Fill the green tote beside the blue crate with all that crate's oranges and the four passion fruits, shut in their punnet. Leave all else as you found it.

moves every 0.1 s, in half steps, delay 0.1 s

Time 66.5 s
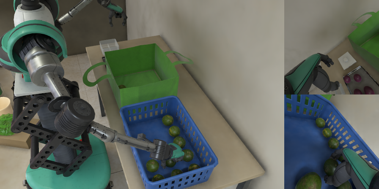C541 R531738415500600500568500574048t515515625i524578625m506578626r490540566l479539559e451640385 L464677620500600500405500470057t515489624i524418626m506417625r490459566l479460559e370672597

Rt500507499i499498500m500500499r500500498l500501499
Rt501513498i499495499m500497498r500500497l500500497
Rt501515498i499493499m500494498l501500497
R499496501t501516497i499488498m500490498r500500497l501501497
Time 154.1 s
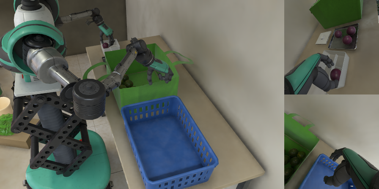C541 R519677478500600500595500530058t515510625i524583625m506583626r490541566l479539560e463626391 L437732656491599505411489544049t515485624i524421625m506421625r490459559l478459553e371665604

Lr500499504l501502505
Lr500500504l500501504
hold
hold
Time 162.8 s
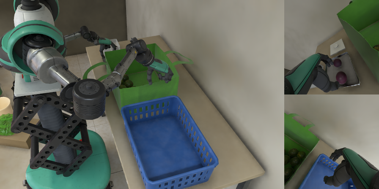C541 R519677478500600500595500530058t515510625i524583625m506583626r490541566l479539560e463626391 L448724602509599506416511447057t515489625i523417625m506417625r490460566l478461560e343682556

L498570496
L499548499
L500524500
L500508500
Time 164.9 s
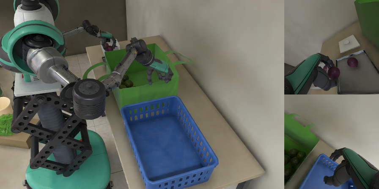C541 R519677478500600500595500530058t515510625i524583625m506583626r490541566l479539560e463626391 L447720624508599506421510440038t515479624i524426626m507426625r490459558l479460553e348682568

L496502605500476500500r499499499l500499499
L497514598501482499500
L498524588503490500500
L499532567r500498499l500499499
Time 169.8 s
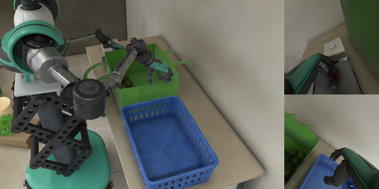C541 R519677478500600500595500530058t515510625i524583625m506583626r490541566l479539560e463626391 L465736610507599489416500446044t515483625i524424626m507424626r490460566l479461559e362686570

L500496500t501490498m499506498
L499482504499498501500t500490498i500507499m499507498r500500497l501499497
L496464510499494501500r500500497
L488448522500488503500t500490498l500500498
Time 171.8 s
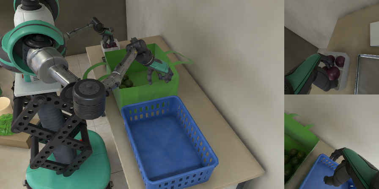C541 R519677478500600500595500530058t515510625i524583625m506583626r490541566l479539560e463626391 L442732646495599491456490411043t515483624i524425625m506424625r491458556l478458551e365684576

Lt500503500i500496500m500496500
hold
hold
hold
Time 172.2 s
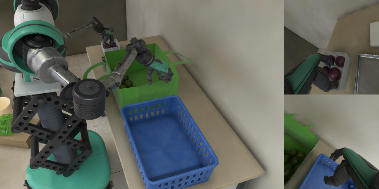C541 R519677478500600500595500530058t515510625i524583625m506583626r490541566l479539560e463626391 L442732646495599491456490411050t515486624i524421625m506421625r491458556l478458551e365684576

hold
Lt500501500r499501504l501502502
Ll501502503
Lr500501504
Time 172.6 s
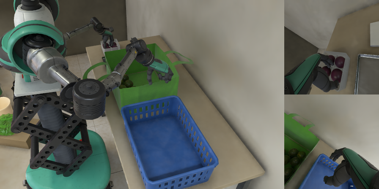C541 R519677478500600500595500530058t515510625i524583625m506583626r490541566l479539560e463626391 L442732646495599491455490411050t515486624i524421625m506420625r490459559l479460553e365684576

hold
Ll500500501
Lr500500501l500500501
hold
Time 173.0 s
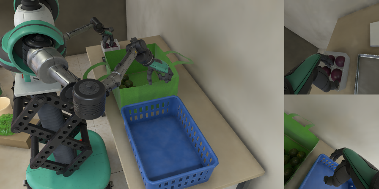C541 R519677478500600500595500530058t515510625i524583625m506583626r490541566l479539560e463626391 L442732646495599491455490411051t514486624i524421625m506420625r491459561l479460555e365684576

L501492499
L501472499500504500500
L510448495501510499500r500500502l500500502
L525432485501518499500
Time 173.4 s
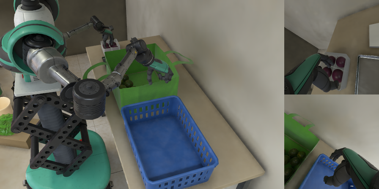C541 R519677478500600500595500530058t515510625i524583625m506583626r490541566l479539560e463626391 L442726646495600491453490413051t515486624i524421625m506420625r491459562l479460556e364684578

L544434475501524499500t500501500i500498500m500498500
L566452466503528497500r499500502l500500502
L583474460501532496500
L589494459501534496500r500500502
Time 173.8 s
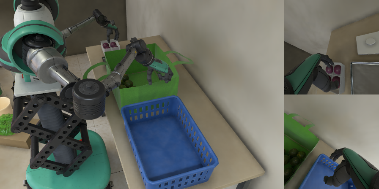C541 R519677478500600500595500530058t515510625i524583625m506583626r490541566l479539560e463626391 L455716639496600494436493424053t514487624i524419625m506419625r490459565l478461558e369683582

L589506462501534496500l501500501
L588514466503534494500
L589518468503534494500
L589524468504534496500
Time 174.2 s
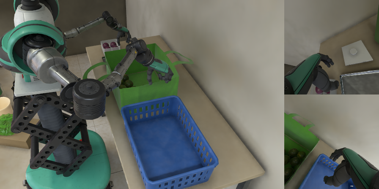C541 R519677478500600500595500530058t515510625i524583625m506583626r490541566l479539560e463626391 L474718632497600497419496442053t514487624i524419625m506419625r490459566l479461559e379682585

L591524466504532496500
L593526466501530496500
L592526468501526496500
L584524471501522496500
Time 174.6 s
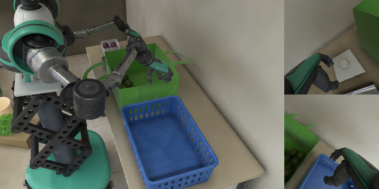C541 R519677478500600500595500530058t515510625i524583625m506583626r490541566l479539560e463626391 L494724625498600499408498461053t514487624i524419625m506419625r490459566l479461559e394679585

L565518476501516496500
L535510486
hold
hold
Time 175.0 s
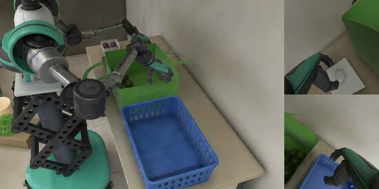C541 R519677478500600500595500530058t515510625i524583625m506583626r490541566l479539560e463626391 L503726621500600500405500468053t514487624i524419625m506419625r490459566l479461559e401677584

hold
hold
L499530501
L497558500
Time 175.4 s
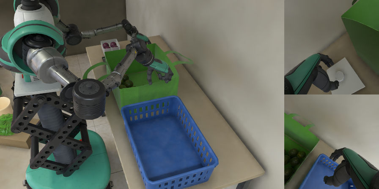C541 R519677478500600500595500530058t515510625i524583625m506583626r490541566l479539560e463626391 L503728622500600500405500468053t514487624i524419625m506419625r490459566l479461559e401678584

L497556497
L499534499
L500518500
L500512500
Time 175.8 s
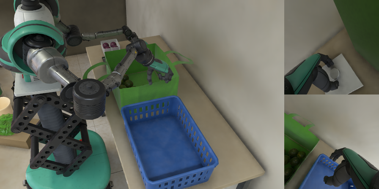C541 R519677478500600500595500530058t515510625i524583625m506583626r490541566l479539560e463626391 L502737622500600500405500468053t514487624i524419625m506419625r490459566l479461559e402678582

hold
hold
Lt501497500i500503500m500502500
Lt501491500i500509500m500508500
Lt500488500i500512500m500511500
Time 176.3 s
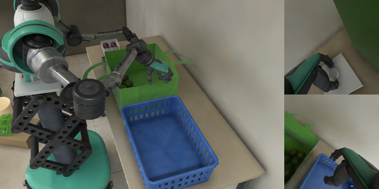C541 R519677478500600500595500530058t515510625i524583625m506583626r490541566l479539560e463626391 L503738622500600500405500468051t515486624i524420625m506419625r490459566l479461559e402678582

Lt500497500i500512500m500511500
Li500499500m500498500
Lt501497499i499498500m500497500r500500498l500500498
Lt501492499r500500497
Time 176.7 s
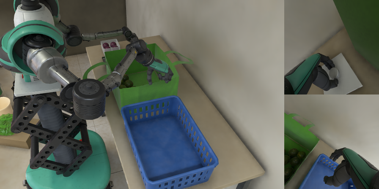C541 R519677478500600500595500530058t515510625i524583625m506583626r490541566l479539560e463626391 L503738622500600500405500468038t515481624i524429625m506427625r490459566l479461559e402678582

Lt501490498i499504499m500504499l500500497
L499498501t500492499r500500497
L497484503i500506499m500505499r500500497l501499498
L493466505l501499498
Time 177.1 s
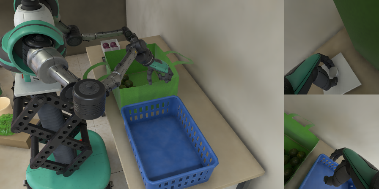C541 R519677478500600500595500530058t515510625i524583625m506583626r490541566l479539560e463626391 L502738622500600500405500468035t515477624i523427625m506427625r491459562l479460556e402678582

L481450512t501493499r499500497l500499498
L466444523m500503500l500500498
L448446539r500499497l500500498
L431454551
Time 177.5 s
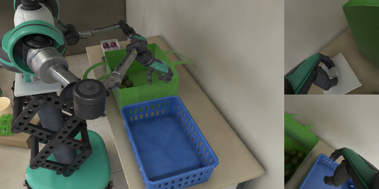C541 R519677478500600500595500530058t515510625i524583625m506583626r490541566l479539560e463626391 L495726627500600500405500468035t515478624i524428625m506428625r490459559l479460553e394678587

L420464557r500499498l500499498
L415474560500502500500
L414484562
L415488563499502501500r500499499
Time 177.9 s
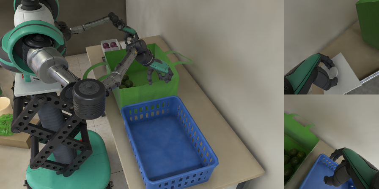C541 R519677478500600500595500530058t515510625i524583625m506583626r490541566l479539560e463626391 L480720638501600500405501469035t515478624i524428625m506428625r490458557l478459552e384677591

L416494565
L415498566
L416500565
L421500560
